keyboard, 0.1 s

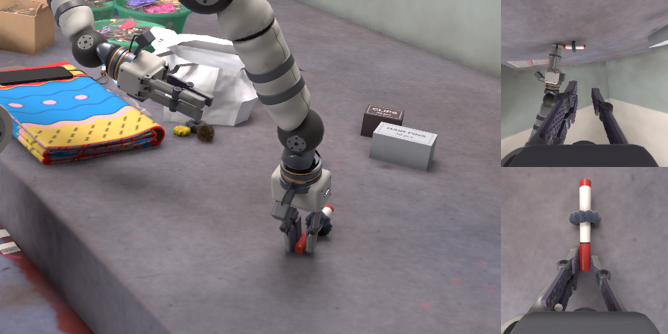R 153 657 1193, 15 95 29, 90 0 -45, 19. L -42 505 1386, 90 22 -37, 41 -14 90, 24. Camera 682, 4 41 91, 99 -10 0

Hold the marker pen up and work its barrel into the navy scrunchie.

R> z21
